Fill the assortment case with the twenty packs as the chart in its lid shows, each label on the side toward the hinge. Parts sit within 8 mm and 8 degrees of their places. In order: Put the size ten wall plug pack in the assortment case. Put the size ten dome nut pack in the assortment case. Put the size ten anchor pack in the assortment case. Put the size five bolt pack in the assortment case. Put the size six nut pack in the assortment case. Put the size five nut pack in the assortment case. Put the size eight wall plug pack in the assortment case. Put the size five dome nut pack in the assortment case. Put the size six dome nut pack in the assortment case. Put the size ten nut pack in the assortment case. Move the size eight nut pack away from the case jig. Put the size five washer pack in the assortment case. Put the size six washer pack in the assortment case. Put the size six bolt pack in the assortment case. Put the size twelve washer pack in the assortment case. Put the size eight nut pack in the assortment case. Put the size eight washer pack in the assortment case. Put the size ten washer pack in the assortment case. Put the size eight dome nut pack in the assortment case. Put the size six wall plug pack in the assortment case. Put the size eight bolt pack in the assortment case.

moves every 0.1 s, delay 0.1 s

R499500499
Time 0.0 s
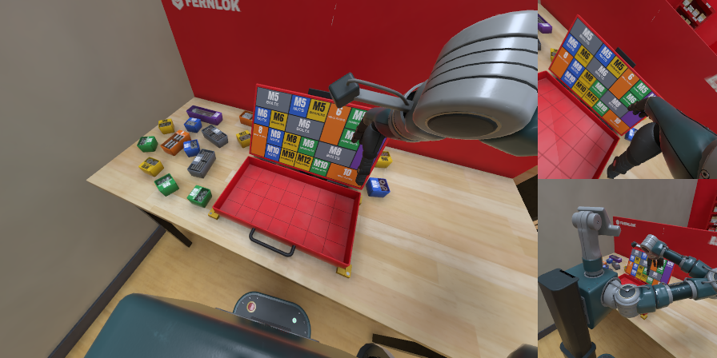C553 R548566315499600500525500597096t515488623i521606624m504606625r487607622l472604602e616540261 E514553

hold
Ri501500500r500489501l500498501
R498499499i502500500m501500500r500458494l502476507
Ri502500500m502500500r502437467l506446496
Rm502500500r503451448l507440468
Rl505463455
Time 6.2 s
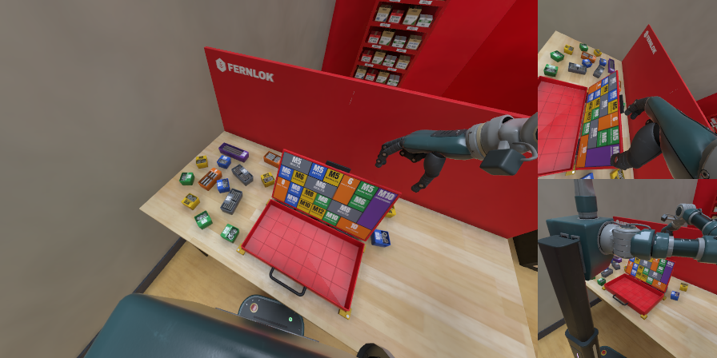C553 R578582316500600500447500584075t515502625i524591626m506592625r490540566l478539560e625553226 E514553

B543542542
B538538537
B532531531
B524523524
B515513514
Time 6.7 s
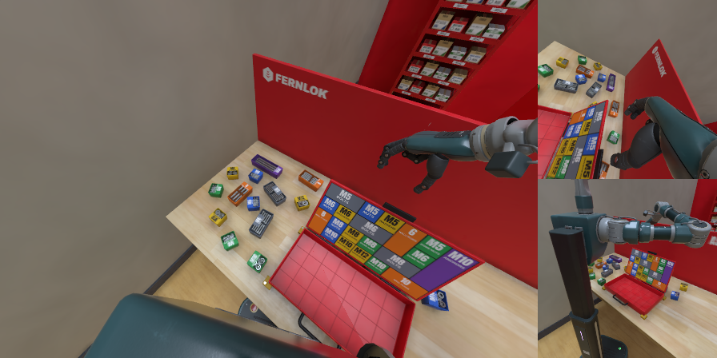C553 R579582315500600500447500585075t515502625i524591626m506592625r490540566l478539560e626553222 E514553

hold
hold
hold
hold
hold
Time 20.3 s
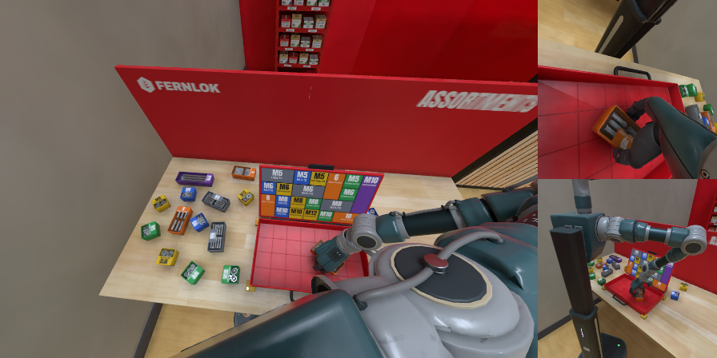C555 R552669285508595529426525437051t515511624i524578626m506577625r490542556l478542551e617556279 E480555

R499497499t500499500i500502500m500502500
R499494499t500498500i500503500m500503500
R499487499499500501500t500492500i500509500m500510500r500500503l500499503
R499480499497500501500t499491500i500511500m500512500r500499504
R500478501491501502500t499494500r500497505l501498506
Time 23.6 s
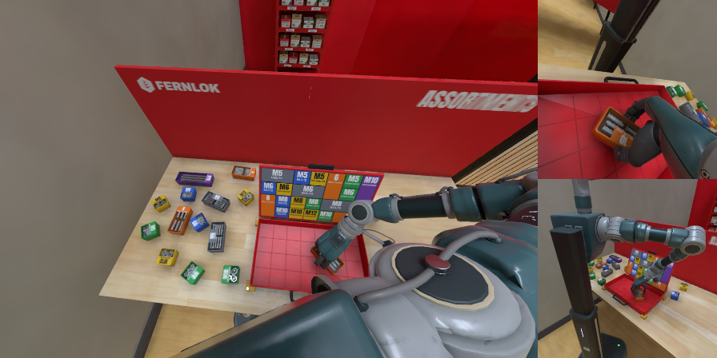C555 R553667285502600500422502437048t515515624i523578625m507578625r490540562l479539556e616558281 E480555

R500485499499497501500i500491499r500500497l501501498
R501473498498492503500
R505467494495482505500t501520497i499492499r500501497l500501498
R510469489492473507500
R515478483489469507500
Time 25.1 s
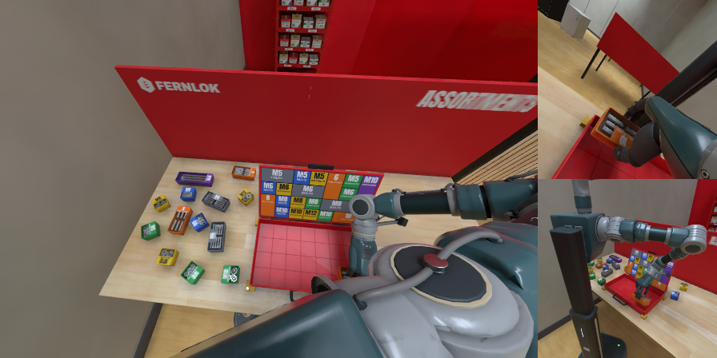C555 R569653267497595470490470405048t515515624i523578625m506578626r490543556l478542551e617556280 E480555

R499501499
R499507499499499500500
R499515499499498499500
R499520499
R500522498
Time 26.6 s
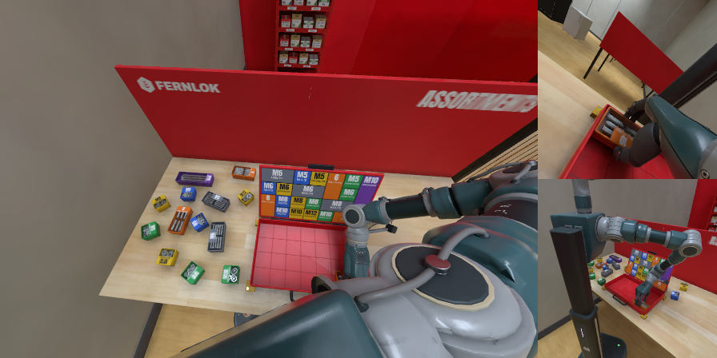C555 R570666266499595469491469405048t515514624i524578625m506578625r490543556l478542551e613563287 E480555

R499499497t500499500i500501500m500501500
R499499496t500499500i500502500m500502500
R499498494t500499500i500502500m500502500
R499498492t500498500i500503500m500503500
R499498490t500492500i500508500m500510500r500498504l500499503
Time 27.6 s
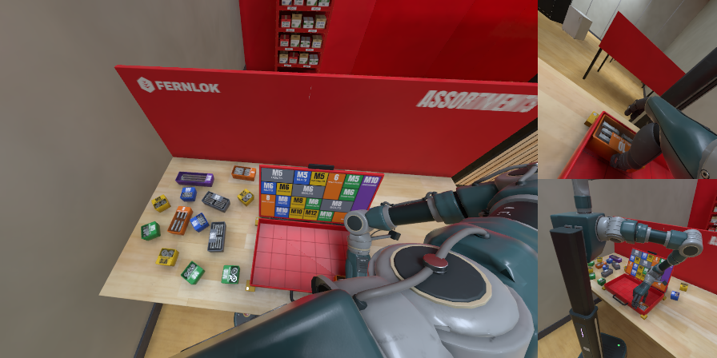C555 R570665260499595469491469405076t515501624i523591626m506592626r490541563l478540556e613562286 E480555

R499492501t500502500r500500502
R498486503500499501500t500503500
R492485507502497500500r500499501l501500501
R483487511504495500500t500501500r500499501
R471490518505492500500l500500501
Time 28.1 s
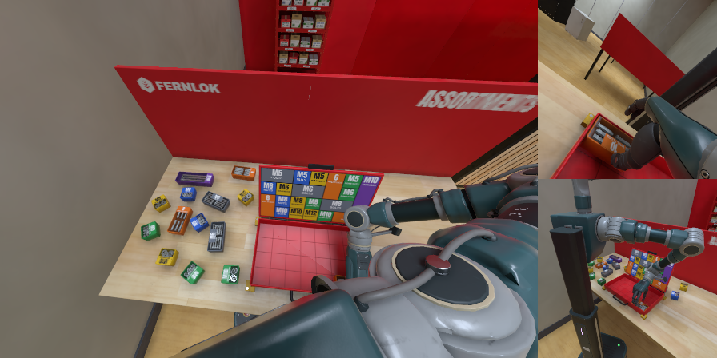C555 R568659263499596471494471404074t515503624i523591626m506591626r490541565l479540558e614560284 E480555

R463493524506490500500
R459495527507490500500l500499501
R461496526507490500500
R468496520505492501500e478510527
R477497514504494501500
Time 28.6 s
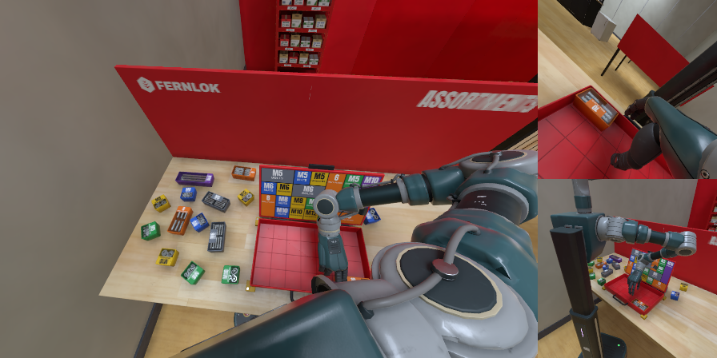C555 R549656276503598482511482402074t515503624i523591626m506591626r490540566l478539560e606568296 E480555

R488498506
R496500500501499500500
hold
R500500499
hold
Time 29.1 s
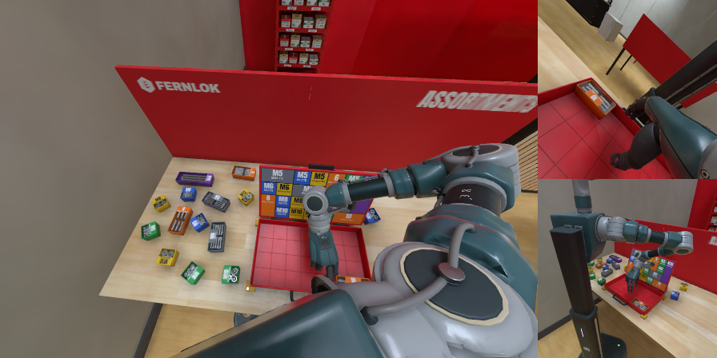C555 R545656279503599484515484402074t515503624i523591626m506591626r490540566l478539560e601569302 E480555

B500506496
B499516489
B499528480
B500538472
B500547465
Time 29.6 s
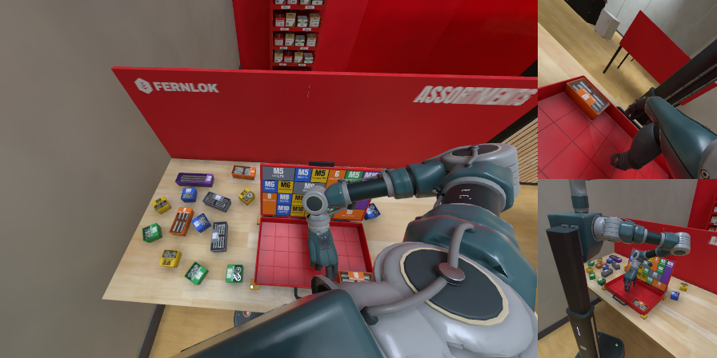C555 R544656279503599484515484402074t515503624i523591626m506591626r490540566l478539560e601569303 E480555

B500555459
B500561455
B501565452
B501567450
B501568450
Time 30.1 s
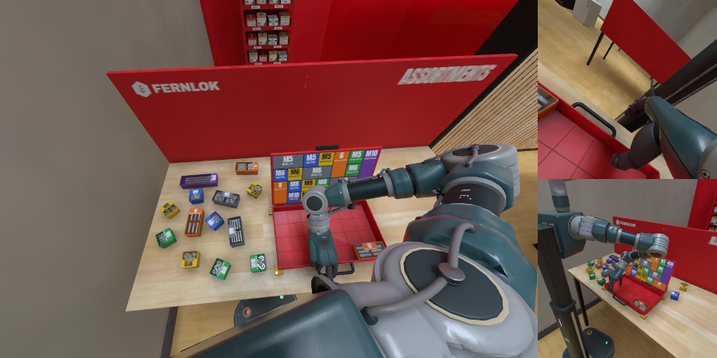C555 R544656279503599485515484402074t515503624i523591626m506591626r490540566l478539560e603569306 E480555

B500566451
B500562454
B500556458
B500549463
B500540470
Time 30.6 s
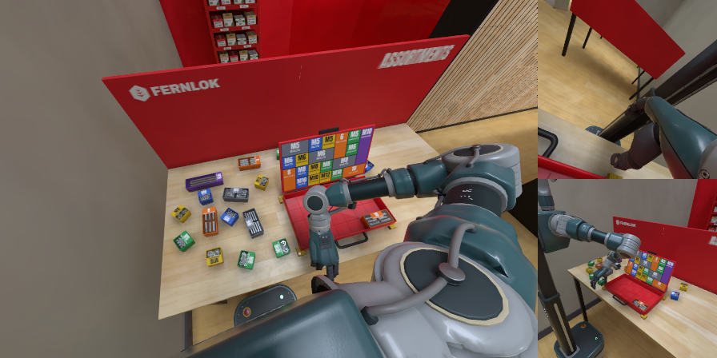C555 R545656279503599485515484402074t515503624i523591626m506591626r490540566l478539560e604569305 E480555

B500530478
B500520486
B499509493
hold
hold
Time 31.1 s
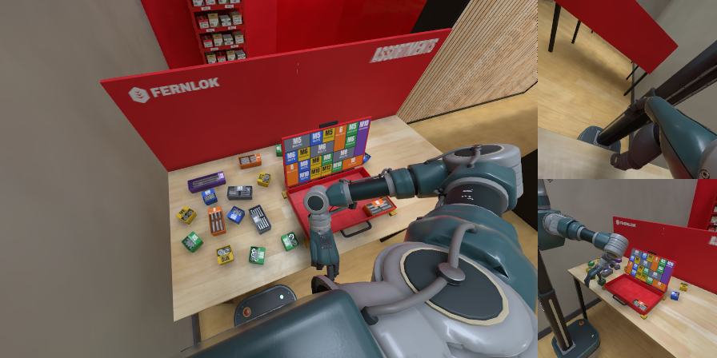C555 R546656279503599484515484402074t515503624i523591626m506591626r490540566l478539560e603569302 E480555

hold
hold
hold
hold
hold
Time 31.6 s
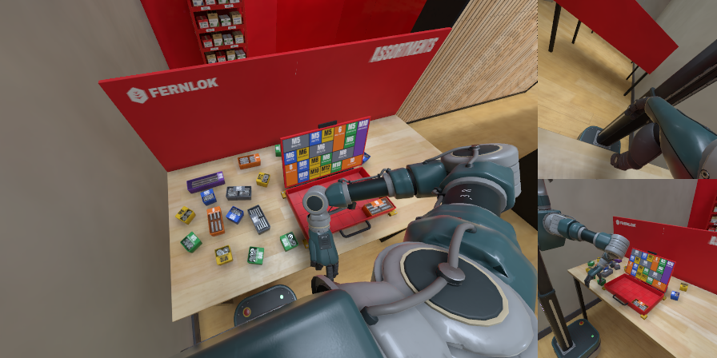C555 R545656279503599484515484402074t515503624i523591626m506591626r490540566l478539560e602569302 E480555

hold
R490501506502498500500
R479502514504495501500
R468502523505492501500
R463503527506491501500
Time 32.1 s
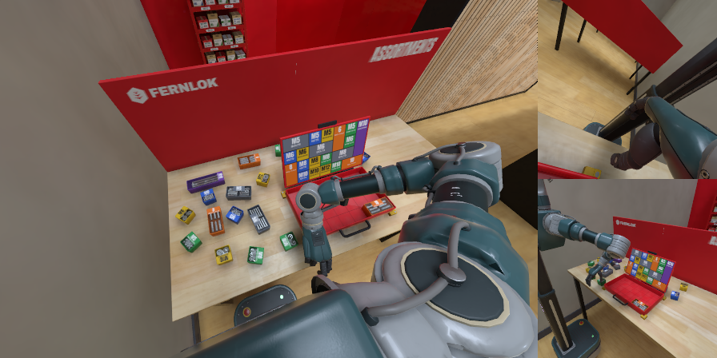C555 R539656284503599488520488403074t515503624i523591626m506591626r490540566l478539560e598571305 E480555

R461504528507490502500
R463506527507490503500
R472509521506492502500e472506517
R481510513504495502500e480504511
R490507505503497501500
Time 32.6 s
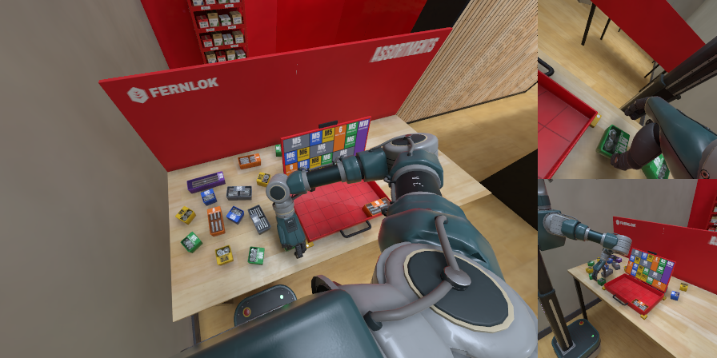C555 R522660298501600499536499407074t515503624i523591626m506591626r490540566l478539560e581577317 E480555

R497502501
hold
hold
R500510499t500503500i500498500m500497500
R501520499t500509500i500492500m500492500
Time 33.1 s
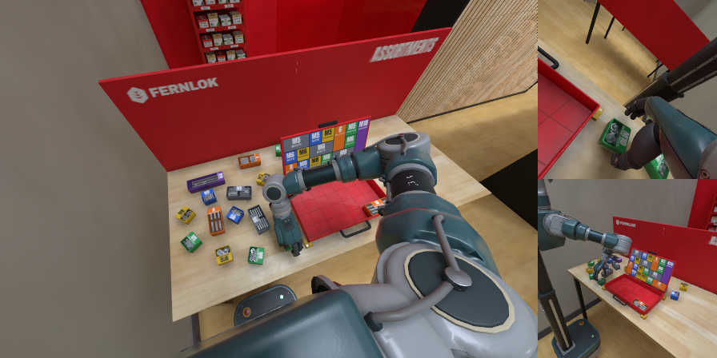C555 R520661299500600501538501407073t515503624i523591626m506591626r490540566l478539560e578577319 E480555

R501519499t500512500i500489500m500488500
R499511499t500512500i500489500m500488500
R499504499t500511500i500489500m500488500
Rt500499500i500495500m500499499
Rt500506499i500498499m500497498r500500499l501500499
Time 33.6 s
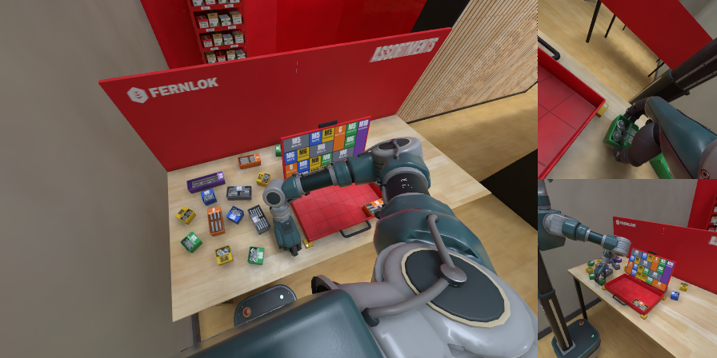C555 R520668299501600501538501407050t515513625i524578626m506578626r490540566l478539560e576581319 E480555

Rt500515498i499496499m500495498r500500497l501500497
Rt501520497i499494499m500492498
Rt501518497i499493499r500500497l501500497
R500500498t501519497i500490499m500489498r500500497l501501497
R500498498
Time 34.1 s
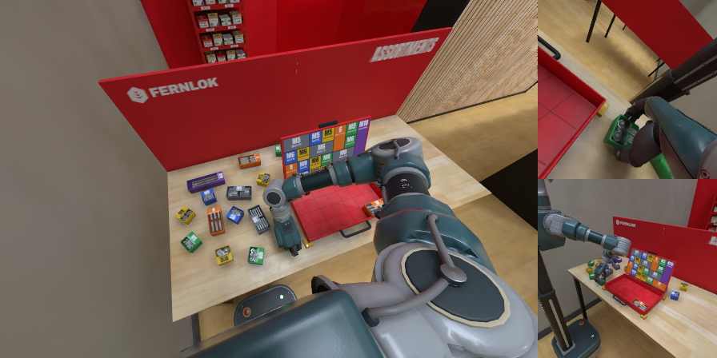C555 R520668299500600501538501407049t515515624i523578625m506578625r490540562l479539556e576581318 E480555

R500485498500502500500r500500497l500500498
R502471500501507500500l500500498
R514462504504518501500t502520497i499491499r500501497
R528462509505527501500
R542473513506532501500l500501499
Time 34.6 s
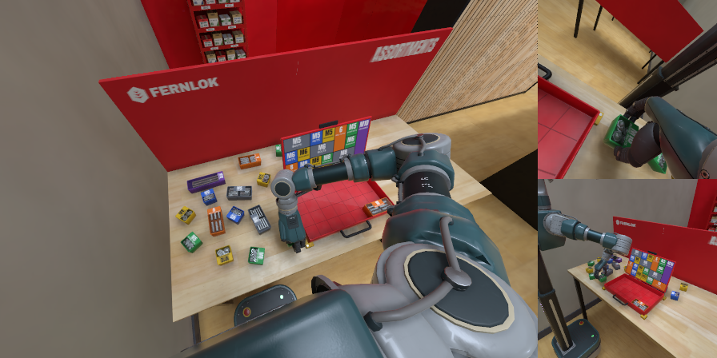C555 R525656300500600504520504402048t515515624i524578625m507578625r490541558l479540553e585575315 E480555

R549487517506533500500
R552496519506532499500r499501499l500501499
R551499519506532498500
R551500519507532498500
R552500519506532497500r500501499l500501499
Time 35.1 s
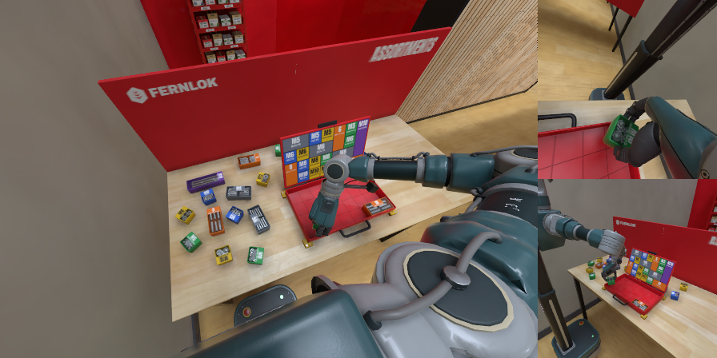C555 R551651311507599514462515409048t516515624i524578625m507578625r490542557l478541551e610561292 E480555

R552499520506532496500
R552499520505533496500
R551500520504533495500
R549500519504531495500
R540502516503525495500
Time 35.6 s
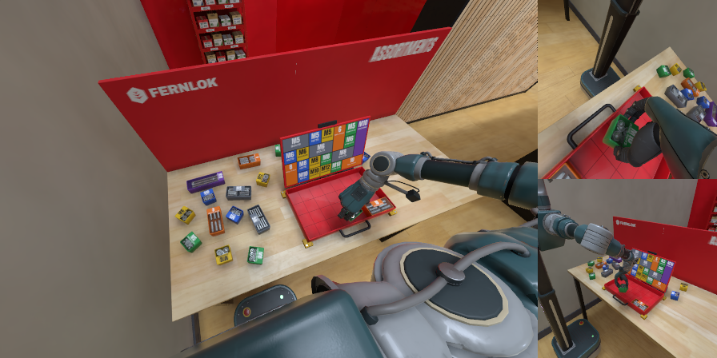C555 R580651322523596514419527449048t516515624i524578625m507578625r490542556l478542551e618552275 E480555

R528504511502518496500
R513503505501510498500e501502498
R503501501501503499500e502503499
hold
hold
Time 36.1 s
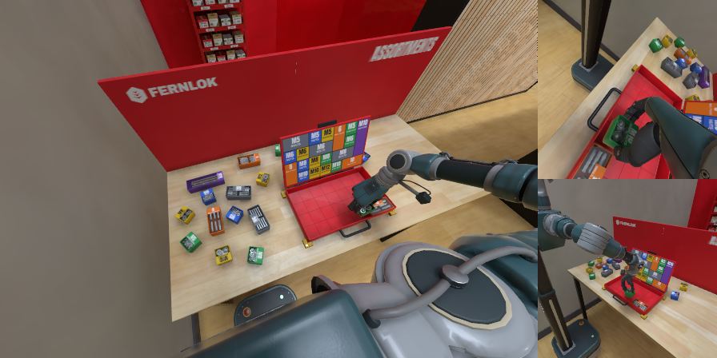C555 R591652326530595510410531469048t516515624i524578625m507578625r490542556l478542551e619550271 E480555

hold
R498506498500500499500
R498513497
R499519497501501499500
R501521497
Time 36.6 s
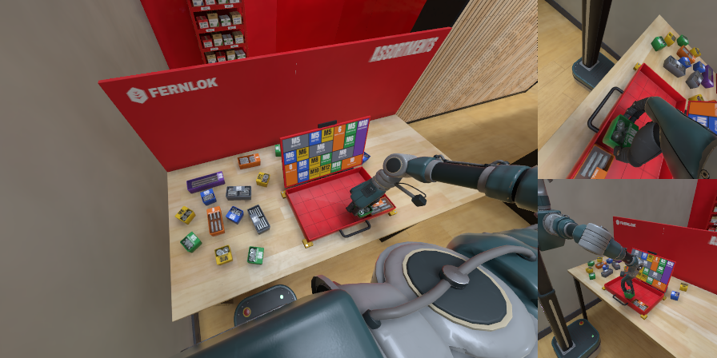C555 R591656326531595510411532469048t516515624i524578625m507578625r490542556l478542551e619551273 E480555

R502519497500500500500
R503514497
R502508498
R500504498
hold
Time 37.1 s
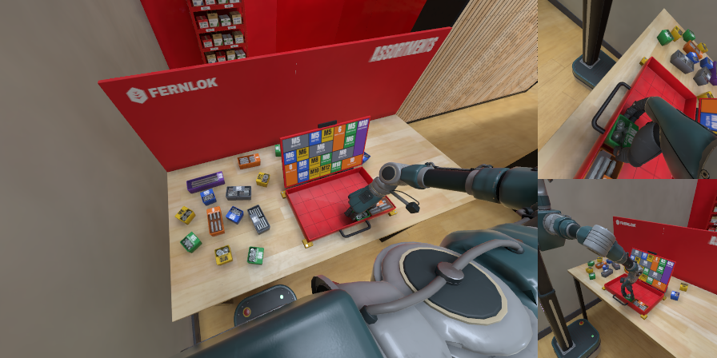C555 R592665325531595510411533469048t516515624i524578625m507578625r490542556l478542551e617554277 E480555

hold
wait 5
R500499499t501510499i499495499m500495499
R501498499t501500500i500499500m500499500
R502498499t500499500i500501500m500501500
R503498500t500499500i500502500m500502500
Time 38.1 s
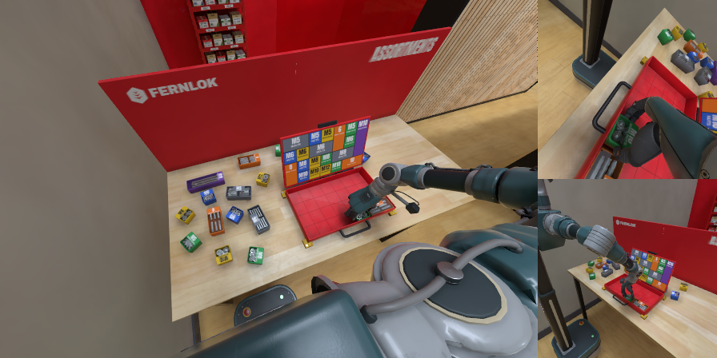C555 R593665325531595511411533469050t516514625i524579625m507579626r490542556l478542551e617554277 E480555

R505498501t500499500i500502500m500502500
R506497501t500498500i500503500m500502500
R508498502500499500500t499493500i500508500m500508500r500500503l500499503
R508498503t499490500i500510500m500510500r500499504
R507499502m500510499r500498507l501498506
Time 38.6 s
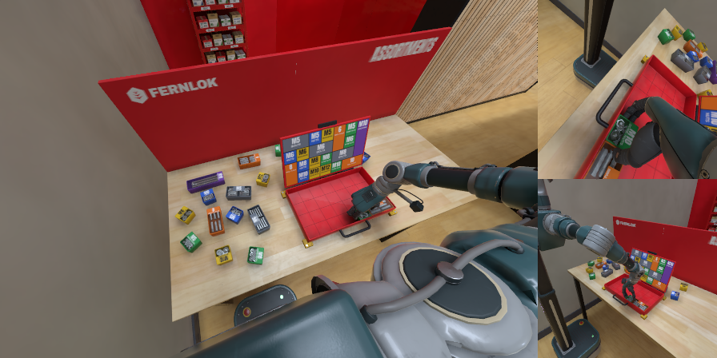C555 R596664327531595511411533469059t516510625i524584626m507584626r490542557l478541551e618554277 E480555

R504499501m500505500l500499504
R502499499m500501500r500500503l500500503
R500497499m500499500r500500502l500500502
R499491498r500500502
R497484498i500498500m499498500r500500502
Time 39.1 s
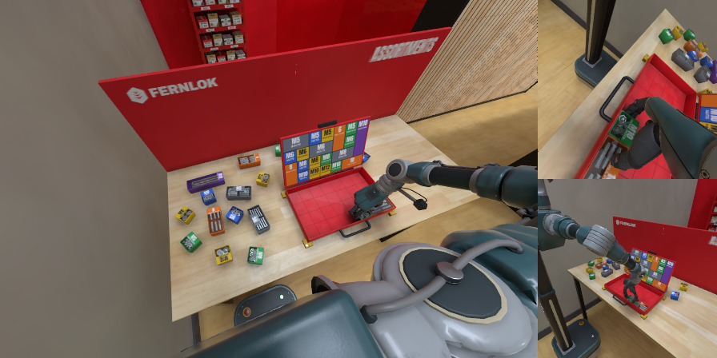C555 R598664327531595511411532469076t515502625i524593625m507593625r490541564l478540558e618554277 E480555

R497474498l501500501
R495467499r500500501
R483467502
R467472506l500499501
R452483511
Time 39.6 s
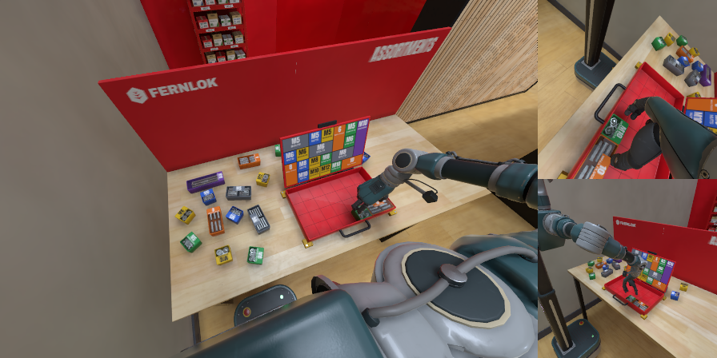C555 R595650328531595511411533469074t515502625i524591625m506591625r490541566l479540559e619550271 E480555

R443494513
R439500513500500500500
R439500513
R439499512
R439499512e479513538
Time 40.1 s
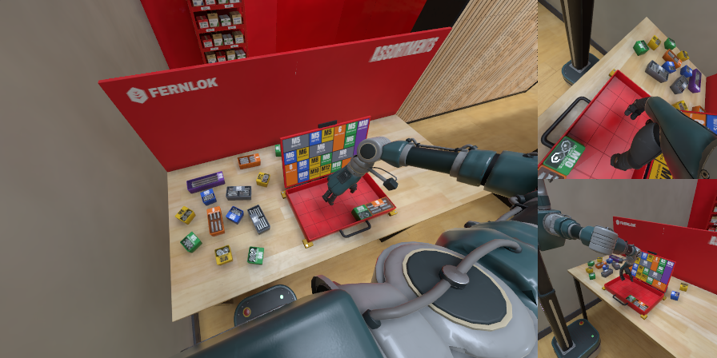C555 R566646335531595511411533469074t515502625i524591625m506591625r490541566l478539560e615556283 E480555

R439500512e475512539
R439499513501501501500e472512538
R440500512500506502500e470513535
R440499513500511502500e468512533
R440499513500516504500e469510529
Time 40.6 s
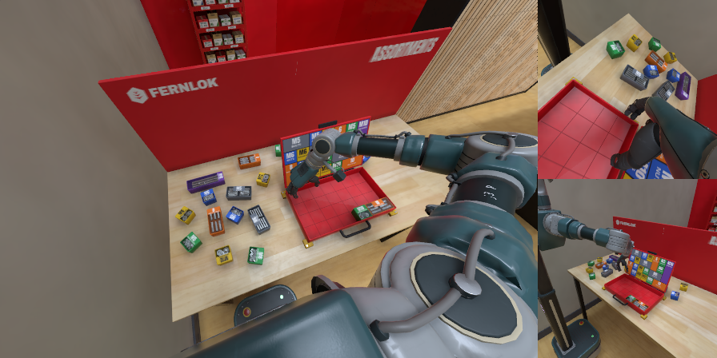C555 R534647342530595509409532472074t515502625i524591625m506591625r490541566l478539560e601563304 E480555

R440499513500521505500e470509525
R441499512500523505500e468510523
R440499513501523505500e466510522
R441499513501523505500e465510520
R441499513501523505500e463510518
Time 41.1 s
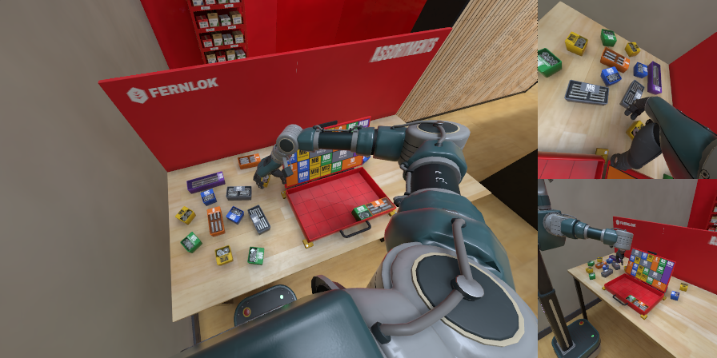C555 R502647350525597499403525507074t515502625i524591625m506591625r490541566l478539560e583568318 E480555

R441499512502523505500e461510516
R441499512503524505500e459511514
R441499513503524505500e455512512
R441500513503523505500e451512510
R441500512504523504500
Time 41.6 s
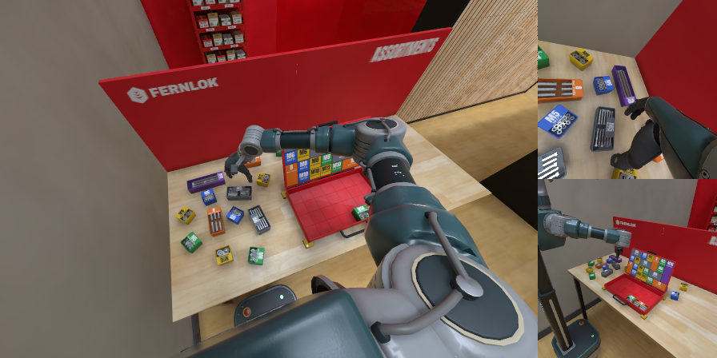C555 R470646357514599493413516547074t515502625i524591625m506591625r490541566l478539560e561574327 E480555

R441500512504524504500
R441500512504524504500
R444503512504523503500
R454515509505523503500
R467529506505523502500e451518484
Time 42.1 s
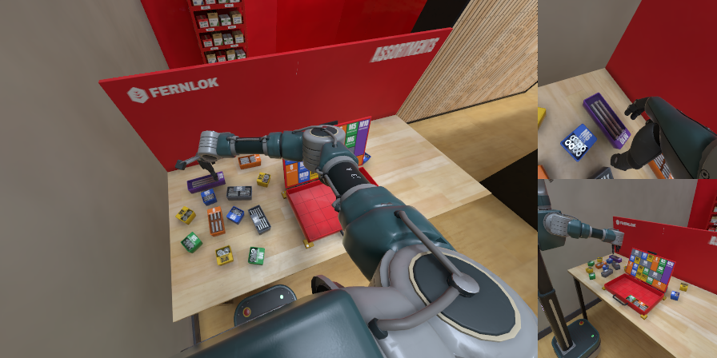C555 R439647364504600494440507580074t515502625i524591625m506591625r490541566l478539560e531580327 E480555

R484534503505519502500e465518485
R496530501504514501500
R502519499
R502507499501502500500
hold
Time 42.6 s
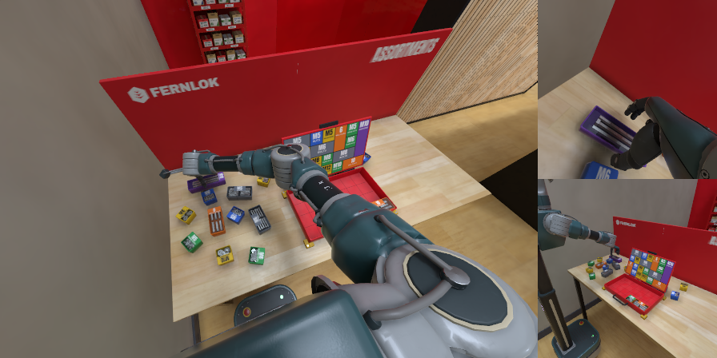C555 R430661366501600499465501594074t515502625i524591625m506591625r490541566l478539560e516588321 E480555

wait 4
R500500499
hold
R500500498
hold
hold
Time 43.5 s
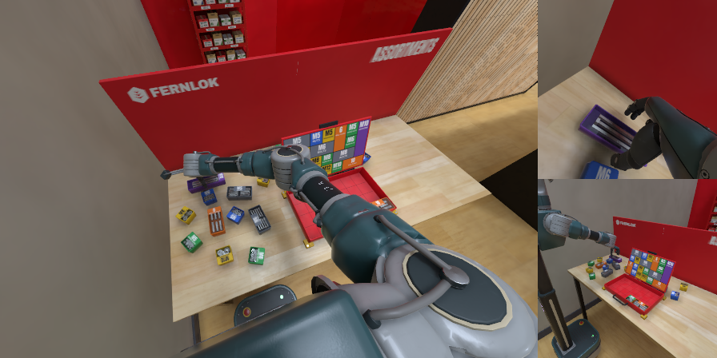C555 R430661366501600500465500594074t515502625i524591625m506591625r490541566l478539560e516589321 E480555

R501510500t500505500i500494500m501495500
R502519501501501499500t500511500i500489500m501489500
R501518500t500511500i500488500m500488500
R500511500t500511500i500488500m500488500
Rt500510500i500495500m500488500
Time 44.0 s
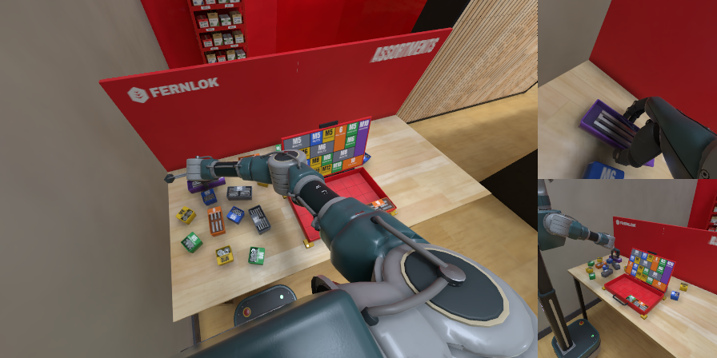C555 R431668367501600501466500594053t515512625i524580625m506580626r490541566l478539560e514591319 E480555

Rt500499500i499500500m500499500
Rt500508499i499496499m500497498r500500499l500501499
Rt501518497i499491499m499492497r500500497l501500497
R500501498t502524495i499488498m499488496l501500497
Rr500500497l501501497
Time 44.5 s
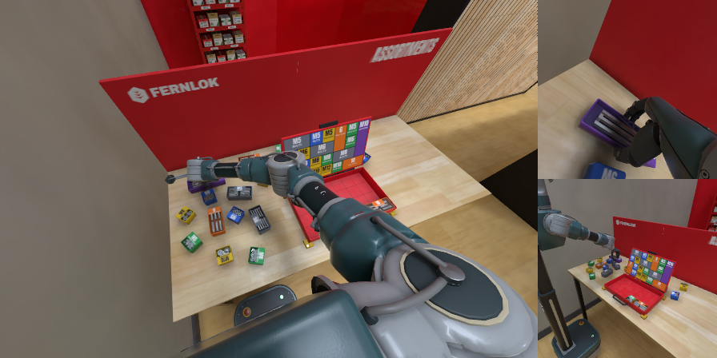C555 R431668367501600501466500594048t515515624i523578625m506578625r490541564l479539558e514592318 E480555

Rt502524495i499485498m500486497r500500497l501501497
R501498498r500500497
R504485496r500500497l500500498
R508470493
R520459485500499500500t501525495r500501497l500500498e533482518
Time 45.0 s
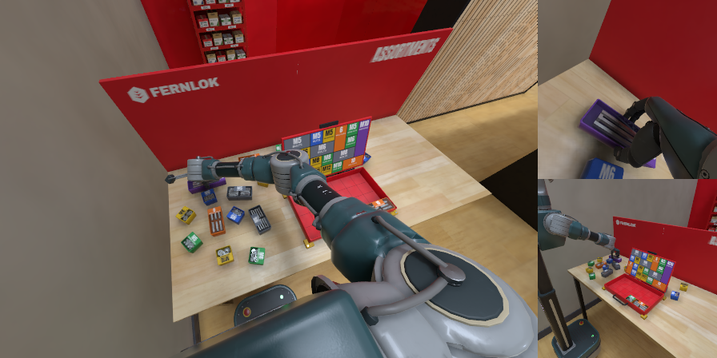C555 R432665366502600501466500594048t515514624i524577626m507577625r490540560l479540554e516591319 E480555

R534458476499498499500e545481518
R545466470499498499500e552485514
R549475468498498498500i499487497r499501498l500501499e552489508
R551483467498497497500e552491503
R551485468498496498500e552490499
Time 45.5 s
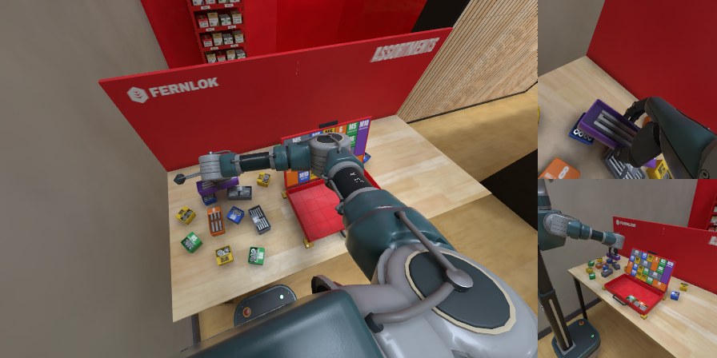C555 R452649352503600499463502593048t515514624i524577625m507577626r490542557l479541552e539584326 E480555

R553486469498496498500e553488496
R554485472498495498500e554486492
R555483477497494497500e556484488
R556482481497492497500e557478484
R557480488497489498500e562472477
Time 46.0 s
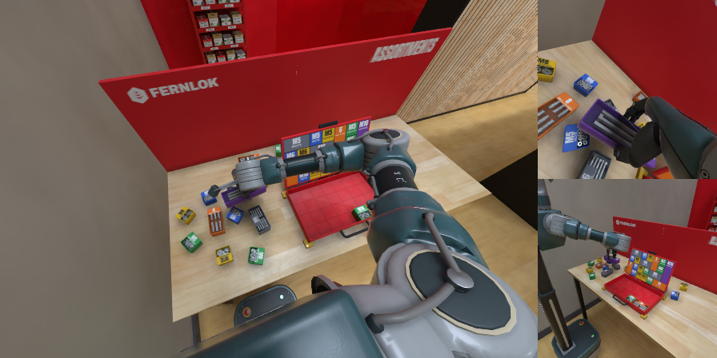C555 R481642338507600496455507589048t515514624i524577625m507577626r490542556l478541551e568578323 E480555

R559480494497487498500e564469469
R560484500497485498500e562471461
R561489503497482498500e556473455
R561496505498481499500e549474452
R561501505498480499500
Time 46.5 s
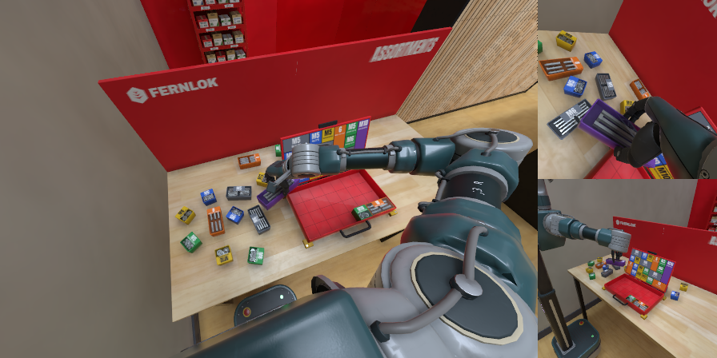C555 R513635337512599494433513573048t515514624i524577625m507577626r490542556l478541551e599563306 E480555

R560506505498480499500
R560509507499480499500
R560511507499479498500
R560511507498479498500
R559509508498479497500
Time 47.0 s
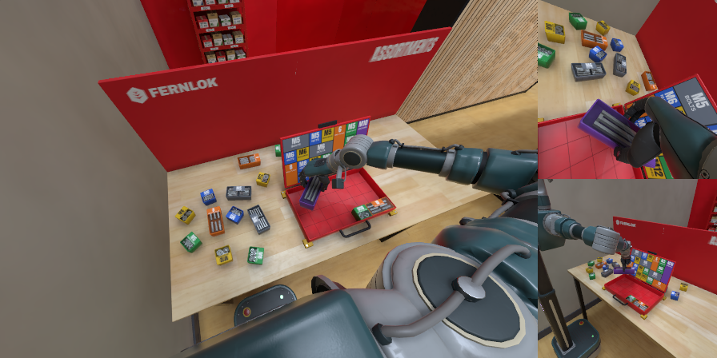C555 R546640341516599496411516544048t515514624i524577625m507577626r490542556l478541551e614555285 E480555

R559508510499478497500
R559507511499478496500
R558506513499478495500
R557505516499478495500
R556507518499478494500
